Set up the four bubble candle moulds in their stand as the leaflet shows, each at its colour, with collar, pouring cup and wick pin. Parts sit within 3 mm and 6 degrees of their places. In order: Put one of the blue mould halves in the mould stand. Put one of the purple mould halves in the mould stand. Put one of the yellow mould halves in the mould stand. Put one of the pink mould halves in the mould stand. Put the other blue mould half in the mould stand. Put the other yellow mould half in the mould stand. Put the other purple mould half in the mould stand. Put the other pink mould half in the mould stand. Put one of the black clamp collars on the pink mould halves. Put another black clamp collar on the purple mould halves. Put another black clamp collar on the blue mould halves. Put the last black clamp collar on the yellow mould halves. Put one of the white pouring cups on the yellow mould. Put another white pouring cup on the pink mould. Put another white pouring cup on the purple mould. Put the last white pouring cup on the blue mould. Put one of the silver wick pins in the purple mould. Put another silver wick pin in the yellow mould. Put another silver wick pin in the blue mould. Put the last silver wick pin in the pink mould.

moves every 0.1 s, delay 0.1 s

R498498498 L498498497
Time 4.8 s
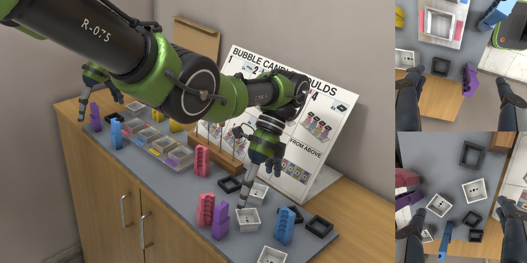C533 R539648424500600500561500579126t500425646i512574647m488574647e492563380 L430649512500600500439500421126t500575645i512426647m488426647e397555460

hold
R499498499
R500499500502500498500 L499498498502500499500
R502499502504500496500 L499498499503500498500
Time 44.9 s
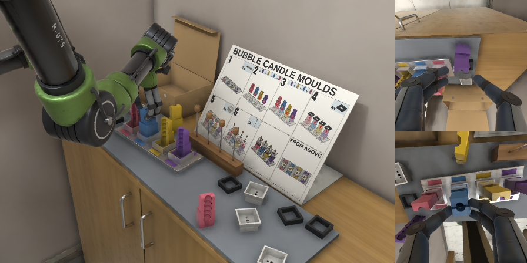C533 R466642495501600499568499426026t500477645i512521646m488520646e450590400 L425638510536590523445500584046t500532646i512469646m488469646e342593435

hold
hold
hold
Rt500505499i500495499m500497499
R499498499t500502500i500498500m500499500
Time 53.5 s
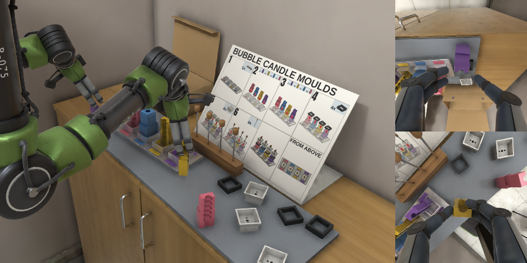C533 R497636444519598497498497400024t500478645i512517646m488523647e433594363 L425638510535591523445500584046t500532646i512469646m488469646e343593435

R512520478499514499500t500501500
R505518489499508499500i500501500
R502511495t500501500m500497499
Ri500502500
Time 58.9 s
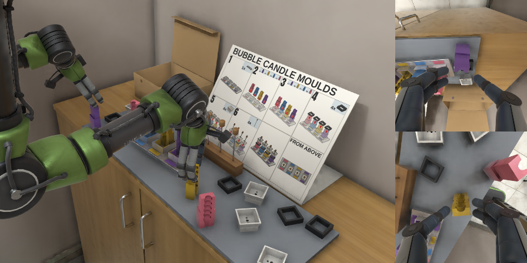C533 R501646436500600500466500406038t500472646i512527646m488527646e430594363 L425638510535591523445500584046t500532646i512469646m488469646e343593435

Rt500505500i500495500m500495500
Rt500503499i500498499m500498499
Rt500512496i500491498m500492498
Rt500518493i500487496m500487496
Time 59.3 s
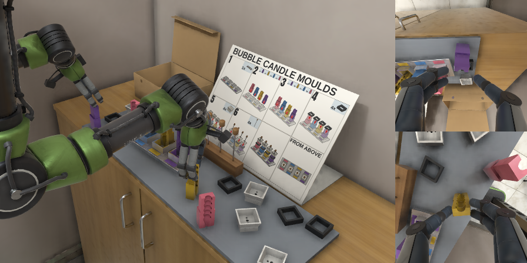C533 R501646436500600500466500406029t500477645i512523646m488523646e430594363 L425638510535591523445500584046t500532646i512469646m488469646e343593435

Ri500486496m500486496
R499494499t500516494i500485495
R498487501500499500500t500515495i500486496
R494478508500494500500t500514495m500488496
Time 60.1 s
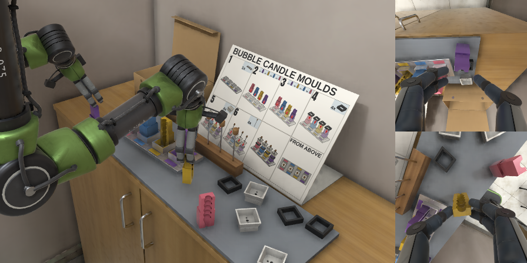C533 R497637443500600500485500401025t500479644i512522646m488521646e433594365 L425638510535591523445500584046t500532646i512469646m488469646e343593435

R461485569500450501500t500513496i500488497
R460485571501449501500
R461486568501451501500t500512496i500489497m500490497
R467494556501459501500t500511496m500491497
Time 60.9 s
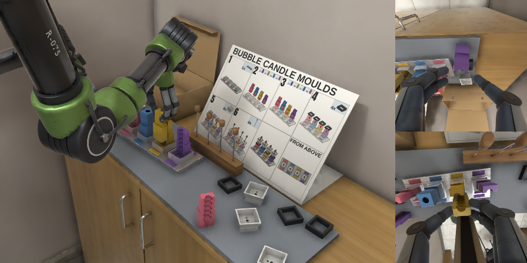C533 R478634481501600499569499428026t500479645i512522646m488521646e451592392 L425638510535591523445500584046t500532646i512469646m488469646e343593435

R499505500501499501500
Rt500509497i500491497m500493498
hold
hold
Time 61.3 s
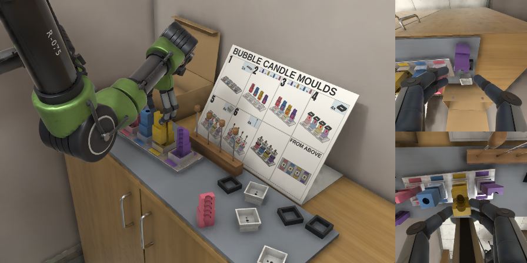C533 R478636481500600500571500429026t500479645i512522646m488521646e451592393 L425638510535591523445500584046t500532646i512469646m488469646e343593435

R501500501500501499500 L499502499t500498500i500502500m500502500
R502501503499501498500 L499504499t500495499i500503500m500503500
R502504504498501498500 L499510499t500498500i500502500m500502500
R502507503498501498500 L500515499499500500500t500495499i500504500m500504500
R501510502 L500519499t500501500i500500501m500501500
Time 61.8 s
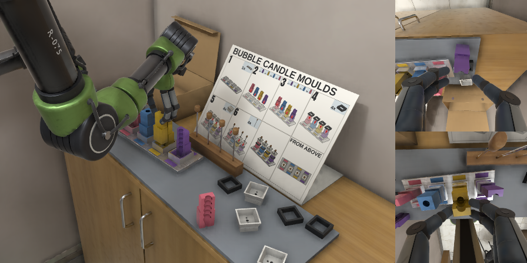C533 R478636482501600499570498428026t500479645i512522646m488521646e451591394 L425639510535591523445500584040t500529645i512471646m488471646e342593435

R500511501 L500519499i500499500
R500511500 L499515499i500499500m500499500
R499511499 L499510499
R499509499
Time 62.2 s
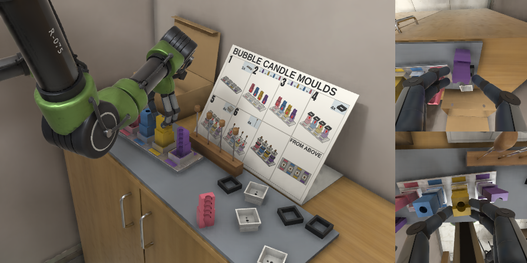C533 R479640483502600497569497428026t500479645i512522646m488521646e451591394 L425646510535591522445501584040t500529645i512471647m488472646e343593435

R499506499 L499502499
hold
hold
hold
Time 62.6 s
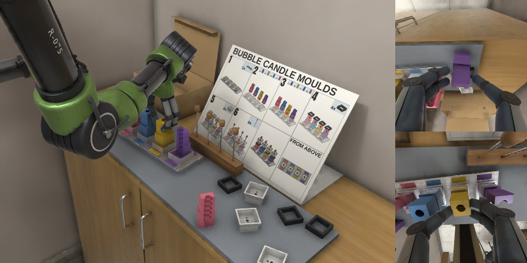C533 R479643483502600497569497428026t500479645i512522646m488521646e451591394 L425647510535591522445501584041t500529645i512471647m488472646e343593435

Rt500507498i500493498m500494498 Lt500497500i500504500m500504500
R500499499t500502499i500497499m500498499 Lt500496500i500505500
Rt500499500i500501500m500501500 Li500505500m500504500
R500498499t500498500i500502500m500502500 Lt500496500i500505500m500504500
R499494499t500497500i500503500m500503500 Lt500496500m500504500
R500487498t500496500i500504500m500504500 Lt500498500m500502500
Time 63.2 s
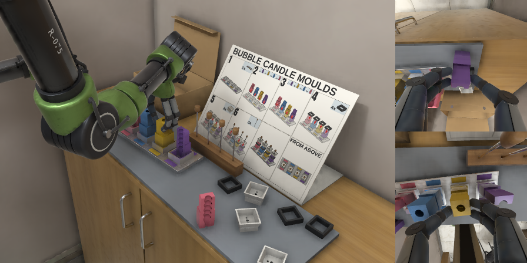C533 R479643483502600497569497428029t500477645i512523646m488523646e451591394 L425647510535591522445501584032t500525645i512476647m488476646e343593435

R503477495501502500500t500495500i500505500m500505500 Lt500490497i500509498m500508498
R508471490501505500500 L500498499t500482493i500515495m500514495
R520474478502510500500i500502500 L500493498t500480492i500516494m500515495
R532483465503516500500 L501486497t500482493
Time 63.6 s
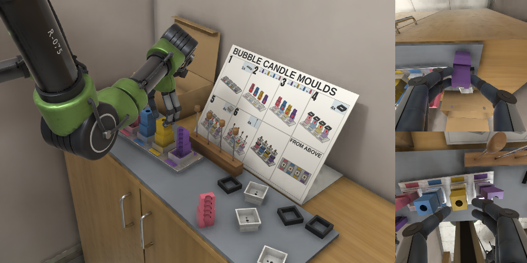C533 R480637482502600498568497427038t500472645i512528646m488527646e451591393 L425647510535591522445501584027t500522644i512479647m488478646e343593435

R545491452504523500500t500499500 L504479489501499500500t500484495i500515495
R552494443505527499500 L509475478501498500500i500514496
R557495439505529498500 L519478462500497500500t500485495m500513496
R558495437505530498500 L530484450500496500500i500513496
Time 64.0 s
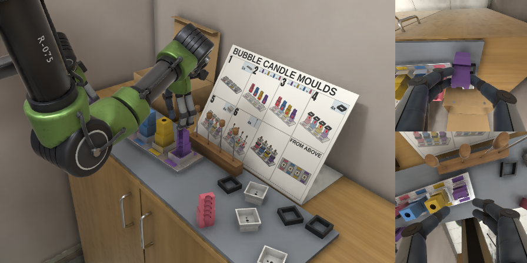C533 R493632468502600502549501413040t500471645i512529647m488528646e449593384 L426642507535591523444500583026t500522644i512479646m488479646e342593435

R559495437504530497500 L543488442500495500500t500486495
R559496437504530497500 L554489441500495499500i500512496m500512497
R559496438504530496500 L564489445500496498500t500487496
R559496437504531496500 L571490451500498497500m500511497
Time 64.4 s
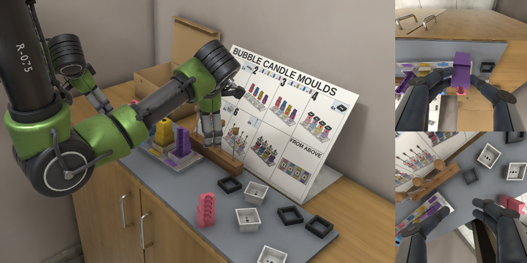C533 R512630447506600507517506402041t500470645i512529647m488528646e444594375 L438637489534590526440500580026t500522644i512479647m488478646e346594441

R559495437503531495500 L577490459500498496500t500488496
R559496437503531495500 L580490466500497496500i500511496
R558496437502530495500 L580490474499494499500t500489497
R558496438502530494500 L575491481498492503500i500510497m500510497
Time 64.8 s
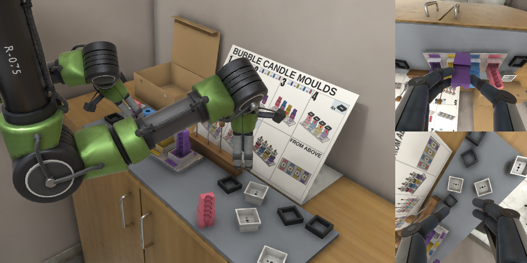C533 R532629425513599508481511402041t500470645i512529647m488528646e443595373 L463634474536589528437501578026t500522644i512479646m488478646e368594444

R558495438501530494500 L562498488498492504500
R557495440501530494500 L546506493499494504500
R552495446500527494500 L527513497499496502500
R542495454500523495500 L512514499t500489497i500509497
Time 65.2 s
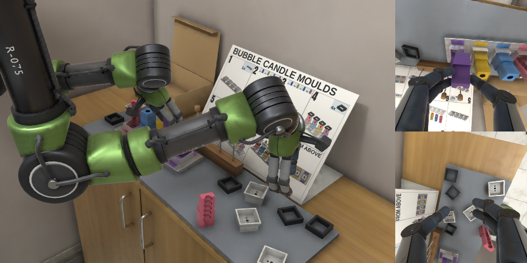C533 R552628404520598505450515415041t500470645i512529647m488528646e447594373 L486633468530590530431499572026t500522645i512480646m488478646e394587442

R529496468499516496500 L502510500t500490497m500509497
R517497481499510497500 Lt500492498i500507498m500508498
R507498491 Lt500494498i500505498m500506498
hold
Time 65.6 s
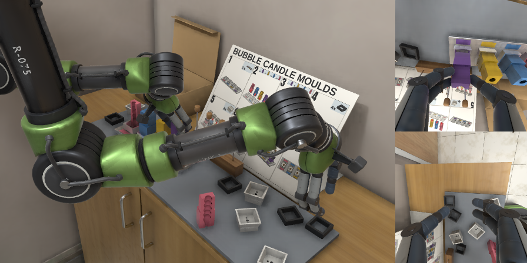C533 R563627391525597500433518428041t500470645i512529647m488528646e453594373 L489637468529591530429499571026t500522645i512480646m488478646e399585442

R500499499
Lt500493498
Lt500491498i500507499m500507498
Li500507498m500508497
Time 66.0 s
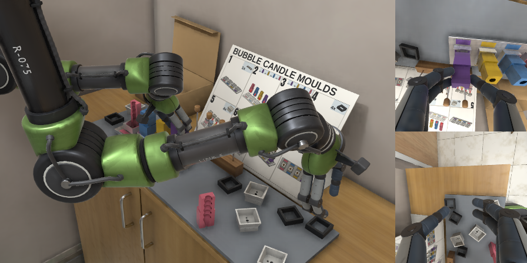C533 R564627390526597499432518429041t500470645i512529647m488528646e453594373 L489637468529591530429500571027t500523645i512480646m488478646e399585442

hold
Lm500508498
R497498501 L498499500t500492497i500506498m500507498
Lt500492498i500505499
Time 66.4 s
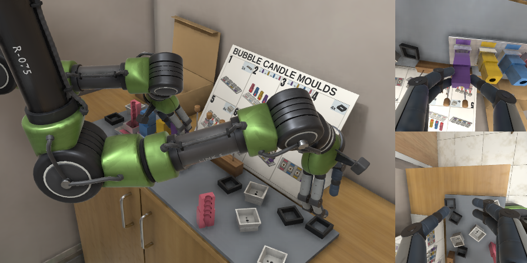C533 R564627390526597499432518429041t500470645i512529647m488528646e453594373 L489637468529591530429500571026t500523645i512480646m488479646e399585442

Lt500493498
hold
L498499500
hold
Lm500506498
L499499501499501500500
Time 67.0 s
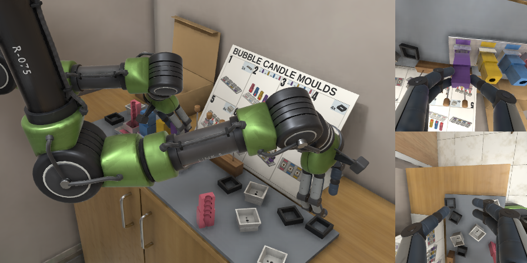C533 R564627390526597499432518429041t500470645i512529647m488528646e453594373 L489637468529591530429500571026t500522645i512479646m488478646e398585442

L501499503497502502500
L502501504495503503500
L502504505494504504500
L501508504495503503500
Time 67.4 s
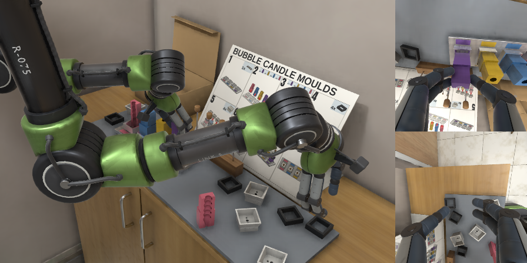C533 R564627390526597499432518429041t500470645i512529647m488528646e453594373 L490638469528593526431501572027t500522645i512479646m488478646e400584443

L500511502
L499512500
L499511500
L498510500
